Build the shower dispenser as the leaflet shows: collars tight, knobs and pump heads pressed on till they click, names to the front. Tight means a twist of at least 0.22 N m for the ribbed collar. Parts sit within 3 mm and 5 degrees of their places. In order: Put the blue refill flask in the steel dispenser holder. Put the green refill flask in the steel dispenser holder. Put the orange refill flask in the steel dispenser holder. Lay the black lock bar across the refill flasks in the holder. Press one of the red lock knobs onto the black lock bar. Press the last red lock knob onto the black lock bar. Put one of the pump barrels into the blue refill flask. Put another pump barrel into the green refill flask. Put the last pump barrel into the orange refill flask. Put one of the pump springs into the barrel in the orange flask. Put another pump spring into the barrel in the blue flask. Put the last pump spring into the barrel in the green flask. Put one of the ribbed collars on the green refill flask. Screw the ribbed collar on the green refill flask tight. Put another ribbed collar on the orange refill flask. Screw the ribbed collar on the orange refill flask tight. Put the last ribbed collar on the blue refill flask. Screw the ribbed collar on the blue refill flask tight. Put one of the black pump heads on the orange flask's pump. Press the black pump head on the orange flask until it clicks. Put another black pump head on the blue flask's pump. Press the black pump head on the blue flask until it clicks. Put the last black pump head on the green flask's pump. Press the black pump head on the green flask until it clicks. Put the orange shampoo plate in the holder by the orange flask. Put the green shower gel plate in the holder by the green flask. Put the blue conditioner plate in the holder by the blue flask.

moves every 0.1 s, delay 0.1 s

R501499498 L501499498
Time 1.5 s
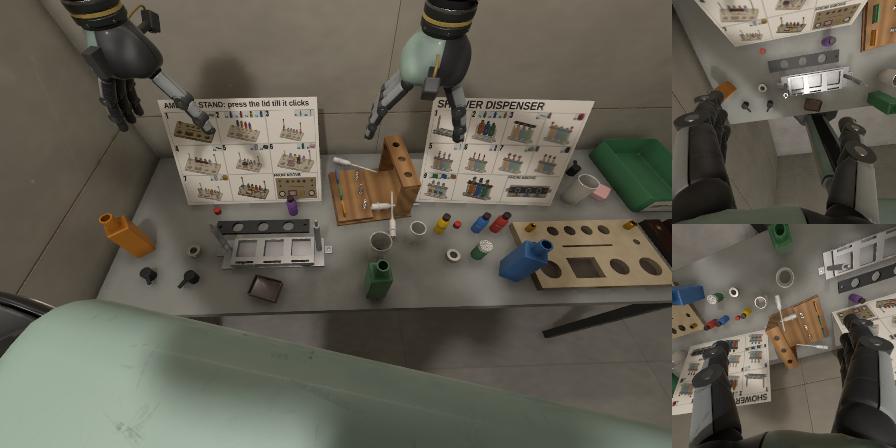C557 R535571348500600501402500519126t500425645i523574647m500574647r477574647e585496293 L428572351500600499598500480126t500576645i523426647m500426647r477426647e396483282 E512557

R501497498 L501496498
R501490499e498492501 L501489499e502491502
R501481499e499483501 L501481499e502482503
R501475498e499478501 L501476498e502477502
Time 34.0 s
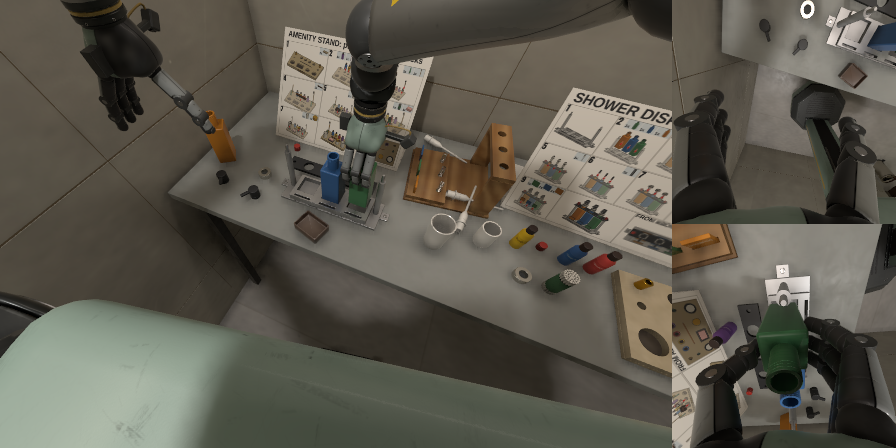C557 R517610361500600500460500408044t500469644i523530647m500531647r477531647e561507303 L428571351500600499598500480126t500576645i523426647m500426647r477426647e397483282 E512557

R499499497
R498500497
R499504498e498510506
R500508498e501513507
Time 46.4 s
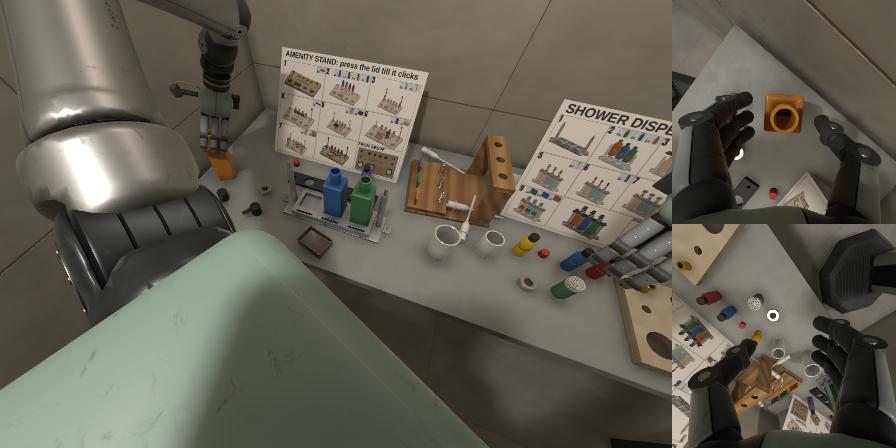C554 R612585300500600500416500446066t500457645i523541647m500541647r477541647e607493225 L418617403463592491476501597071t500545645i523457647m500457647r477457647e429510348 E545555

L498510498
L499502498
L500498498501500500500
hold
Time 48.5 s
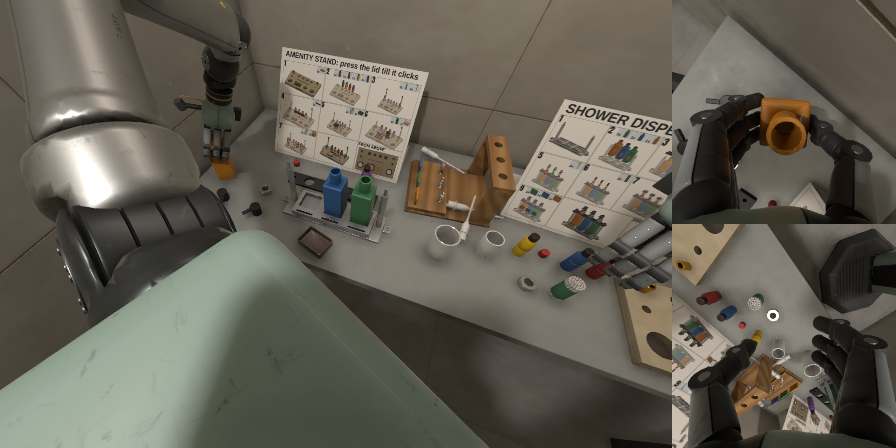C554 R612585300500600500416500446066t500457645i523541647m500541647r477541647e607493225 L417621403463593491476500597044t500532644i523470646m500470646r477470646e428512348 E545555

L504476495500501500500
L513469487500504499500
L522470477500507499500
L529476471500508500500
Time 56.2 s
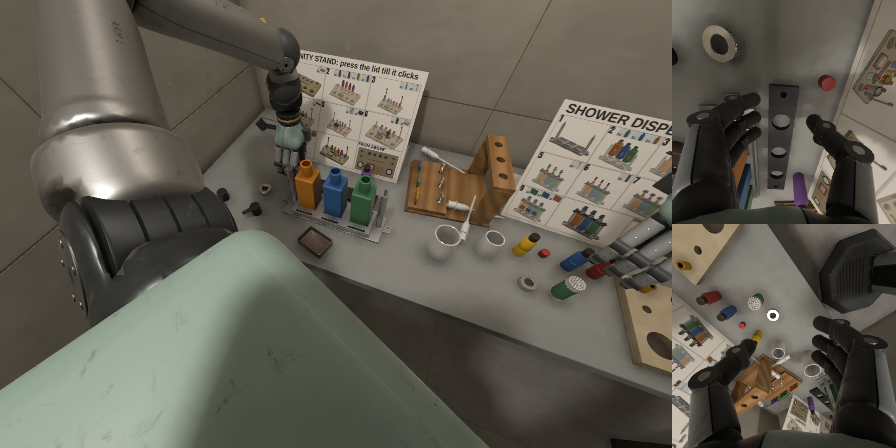C554 R612585300500600500416500446066t500457645i523541647m500541647r477541647e607493225 L473633397500600500537500593053t500536645i523465647m500465647r477465647e429518352 E545555

hold
L500506498
L500514498
L500519499
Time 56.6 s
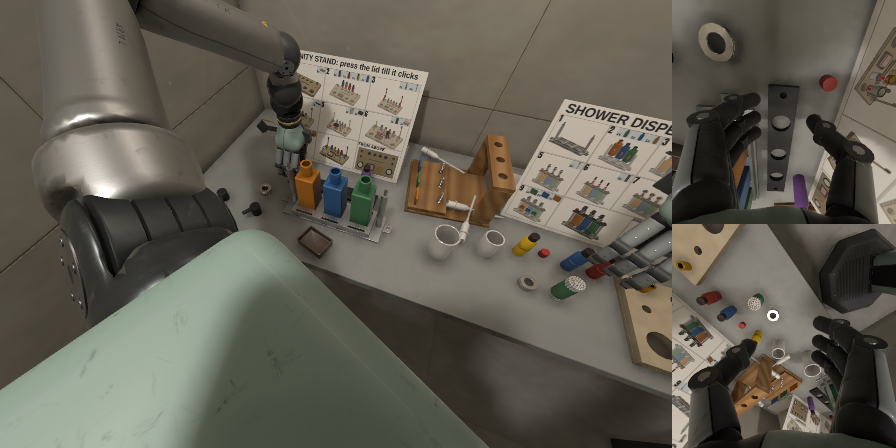C554 R612585300500600500416500446066t500457645i523541647m500541647r477541647e607493225 L473636397500600500537500593053t500536645i523465647m500465647r477465647e430520353 E545555

L500520499
L500518499
L500513499
L500506498
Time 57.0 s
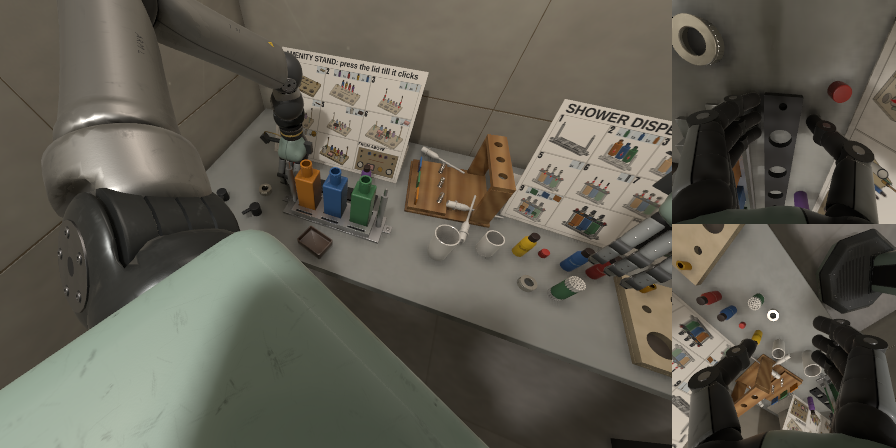C554 R612585300500600500416500446066t500457645i523541647m500541647r477541647e607493225 L473644397500600500537500593053t500536645i523465647m500465647r477465646e432523355 E545555

hold
hold
hold
Lt500496499i500504500m500503500r500503500
Lt500494500i500505500m500505500r500505500
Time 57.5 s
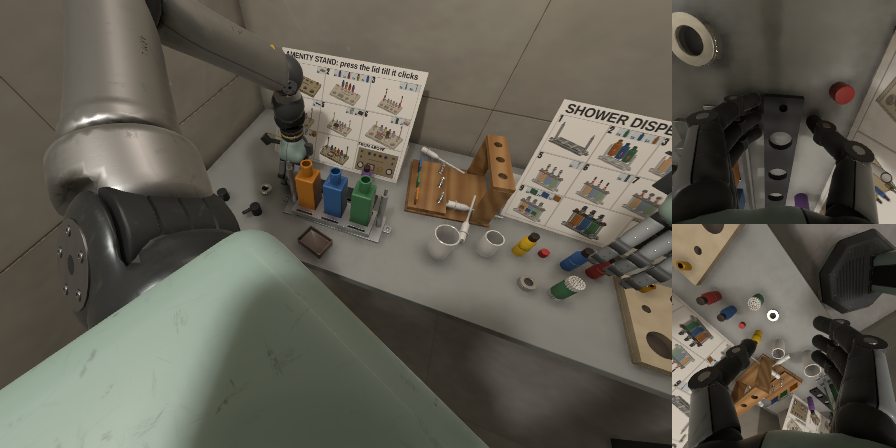C554 R612585300500600500416500446066t500457645i523541647m500541647r477541647e607493226 L473644397500600500537500593052t500536645i523466647m500466646r477466646e433523355 E545555

hold
Lt500495500i500505500m500505500r500505500
Lt500495500i500505500m500505500r500505500
Lt500495500i500505500m500505500
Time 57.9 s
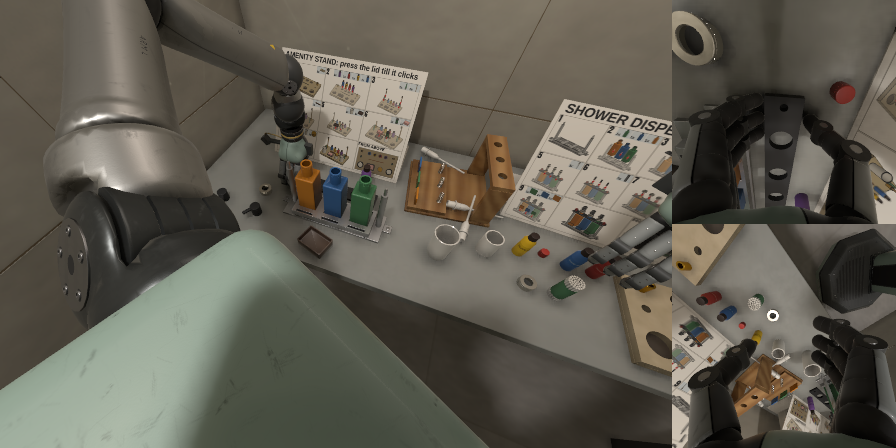C554 R612585300500600500416500446066t500457645i523541647m500541647r477541647e607493226 L473644397500600500537500593044t500531645i523469647m500470646r477470646e433523356 E545555

Lt500499500i500505500r500505500
L499502499i500501500m500501500r500500501
Lt500495499m500502500r500502500
Lt500491497i500502499m500504499r500503499
Lt500488497i500504499m500505499r500505499
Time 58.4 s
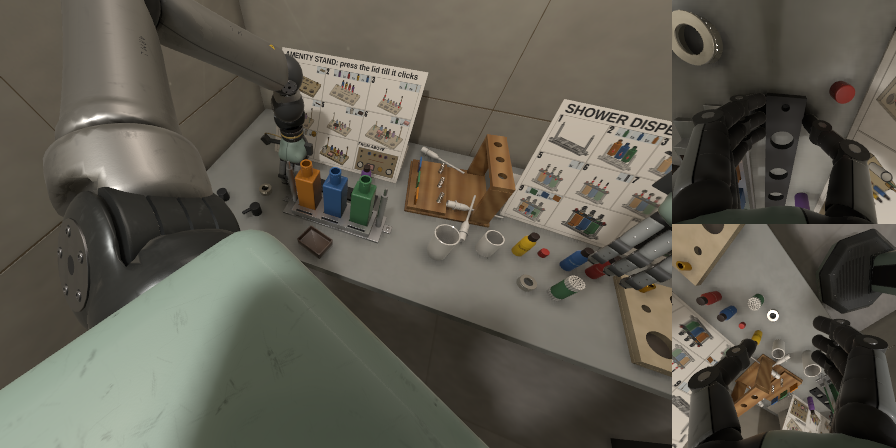C554 R612585300500600500416500446066t500457645i523541647m500541647r477541647e607493226 L473644397500600500537500593041t500530645i523471646m500471646r477471646e433523355 E545555

hold
Lt500490498m500506499
Lt500491498
Lr500506499
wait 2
L495501501
L489502502
L483502502
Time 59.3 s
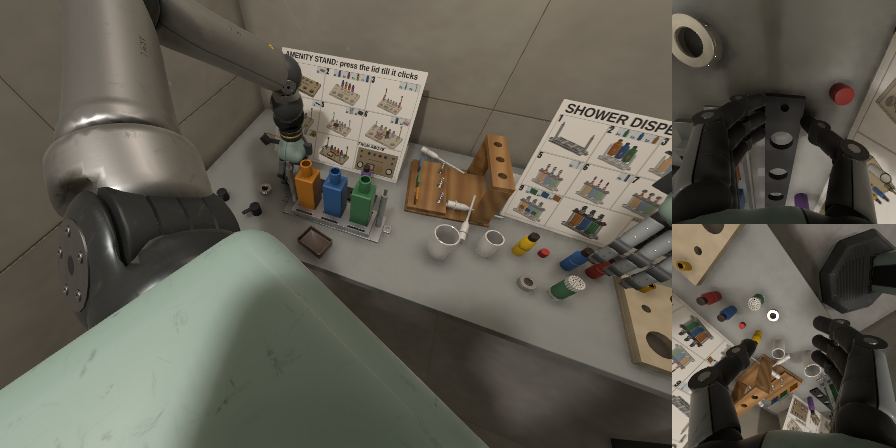C554 R612585300500600500416500446066t500457645i523541647m500541647r477541647e607493226 L471644398500600500537500593039t500529645i523472646m500472646r477471646e431523355 E545555

L478502501
L475502503
L474502505
L476501508
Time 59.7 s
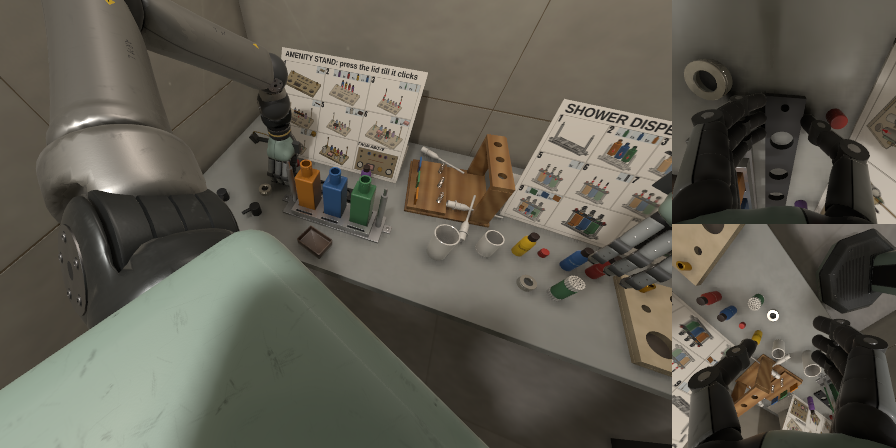C554 R612585300500600500416500446066t500457645i523541647m500541647r477541647e607493226 L463644400500600500536500593039t500529645i523472646m500472646r477472646e426525353 E545555

L480501511
L485501511
L489501510
L492501506
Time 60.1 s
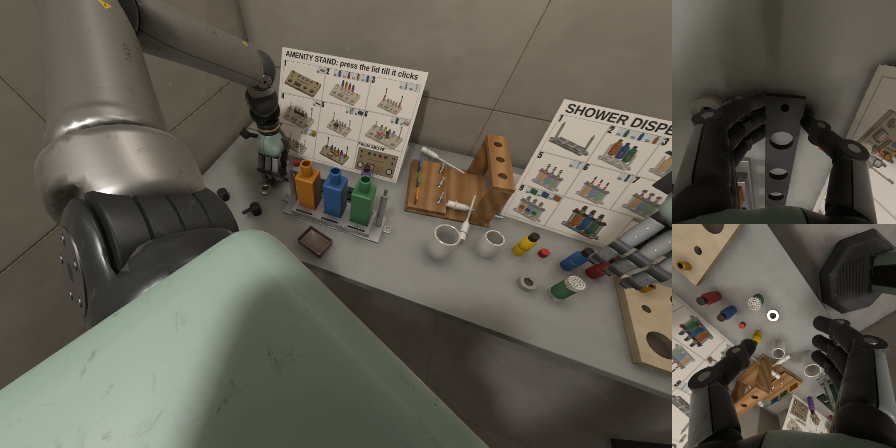C554 R612585300500600500416500446066t500457645i523541647m500541647r477541647e607493226 L456644405500600500536500593039t500529645i523472646m500472646r477472646e426525353 E545555

L495501503
hold
hold
L498501499
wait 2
Lt500493499i500503500m500504500r500504500
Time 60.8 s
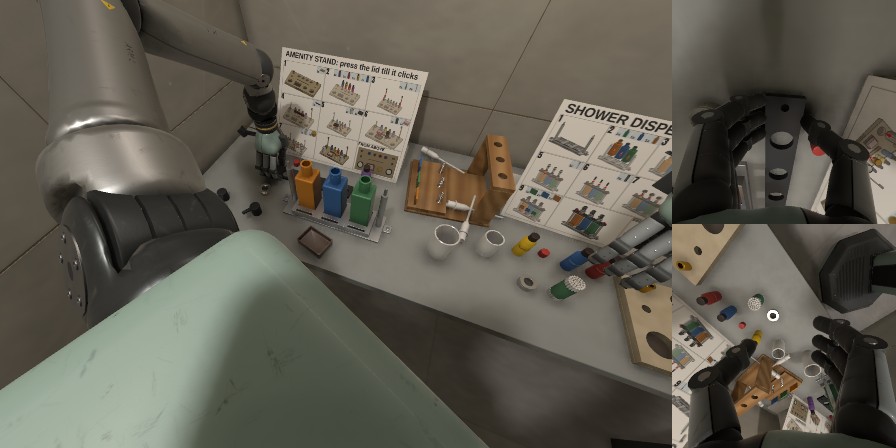C554 R612585300500600500416500446066t500457645i523541647m500541647r477541647e607493226 L455644406500600500536500593041t500530645i523471646m500471646r477471646e426525353 E545555

Lt500498500i500501500m500501500r500501500
Lt500501500i500499500m500499500r500499500
hold
Lt500501500i500499500m500499500r500499500
Lt500501500i500498500m500498500r500498500
Lt500503500i500496500m500496500r500496500
Lt500508500i500492500m500492500r500492500
Lt500509500i500491501m500492501r500492501
Lt500508500i500492501m500492501r500492501
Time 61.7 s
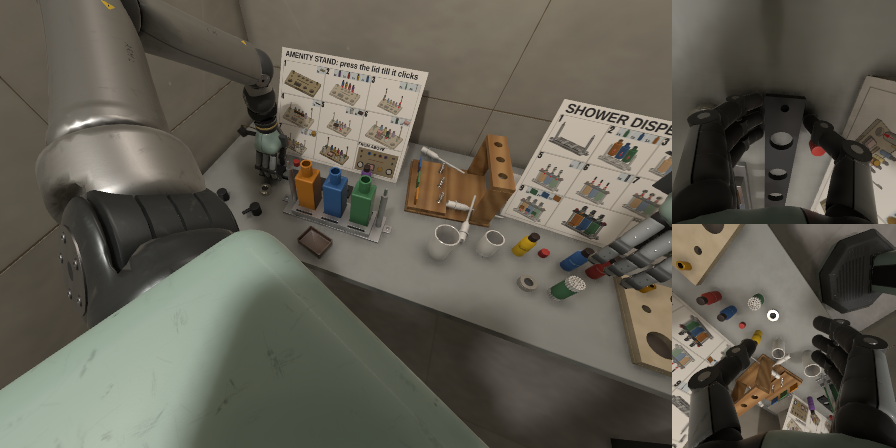C554 R612585300500600500416500446066t500457645i523541647m500541647r477541647e607493225 L455644406500600500536500593052t500536645i523466646m500466646r477466646e426525353 E545555

Lt500503500i500493501m500493501r500493501
Lt500499500
Lt500499500
Lt500499500
L498500497
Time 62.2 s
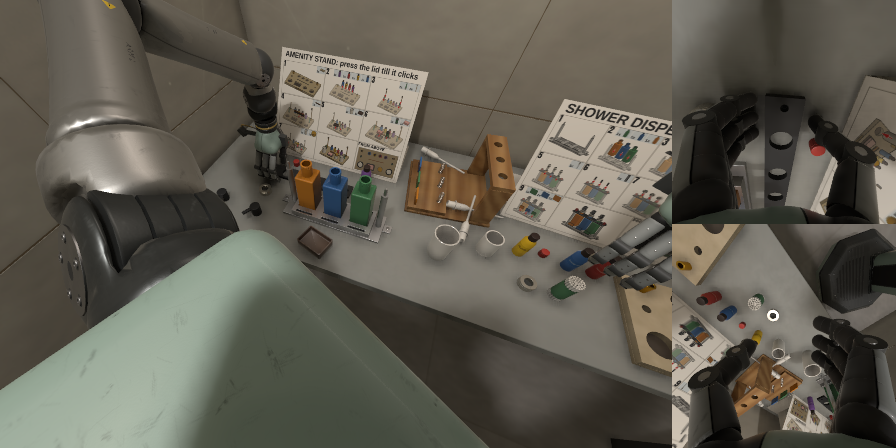C554 R612585300500600500416500446066t500457645i523541647m500541647r477541647e607493225 L455644406500600500536500593058t500538645i523462647m500462646r477462646e426525353 E545555

L498491497i500498500m500498500
L501482497i500499500r500499500
L511478494i500503500m500503500r500503500
L521481490i500504500m500504500r500504500
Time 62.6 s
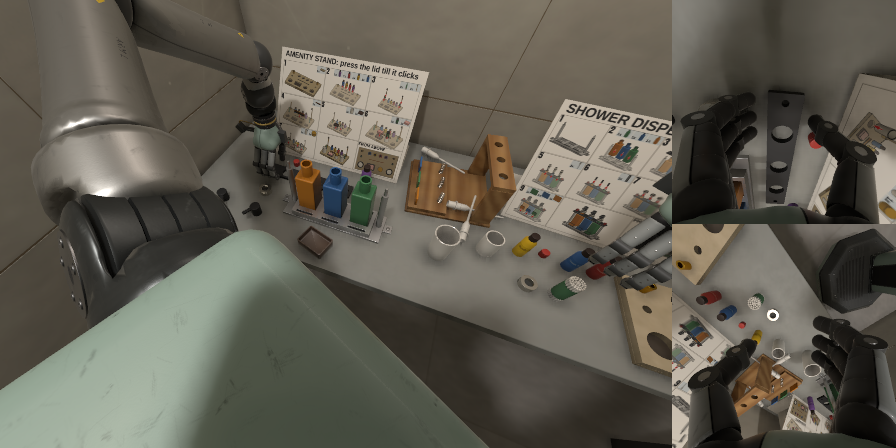C554 R612585300500600500416500446066t500457645i523541647m500541647r477541647e607493225 L457638405500600500537500593060t500538645i523460647m500460647r477460647e425522351 E545555

L531489486i500504500r500504500
L536498484
L531509486
L522516490m500501500
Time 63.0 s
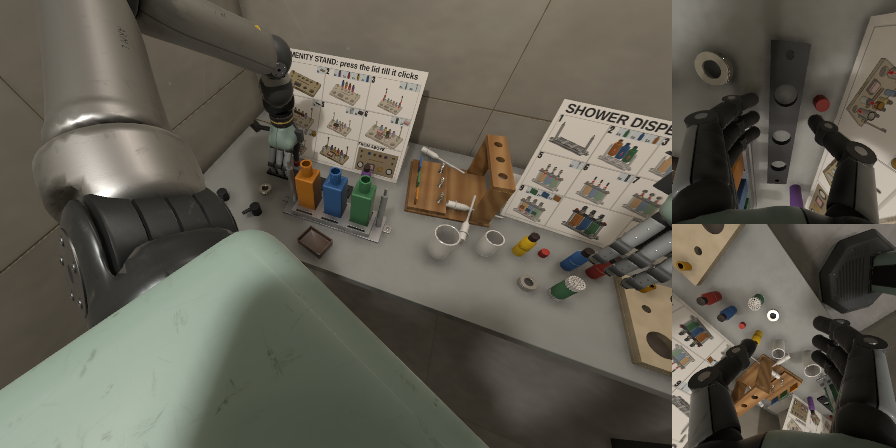C554 R612585300500600500416500446066t500457645i523541647m500541647r477541647e607493225 L471638400500600500537500593057t500538645i523464647m500464647r477464647e430520353 E545555

L510518495
L503516498
L500509499
hold
